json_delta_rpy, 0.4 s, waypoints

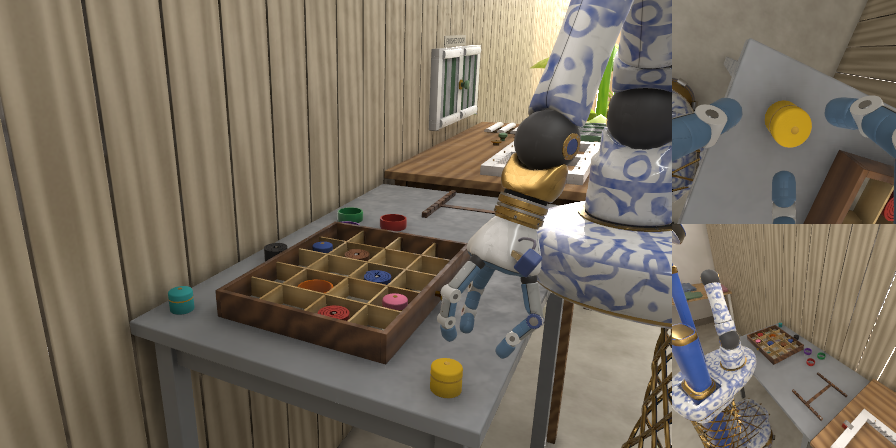R 306 331 96, 28 23 -93, 91 -36 18, 62, tips 0 -39 147, 34 19 147, -34 20 147. Base. Camera 323 985 458, 22 -92 -32, -97 -23 -2

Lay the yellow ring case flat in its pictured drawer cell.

{"arm": {"position": {"x": -0.9, "y": 0.9, "z": 0.2}, "thumb": {"thumb_x": 0.0, "thumb_y": -0.6, "thumb_z": 0.0}, "index": {"index_x": 0.3, "index_y": 0.1, "index_z": 0.1}, "middle": {"middle_x": 0.5, "middle_y": 0.5, "middle_z": -0.1}}, "base": {"forward": 45.9, "left": -3.5, "turn_left": 0.1}}
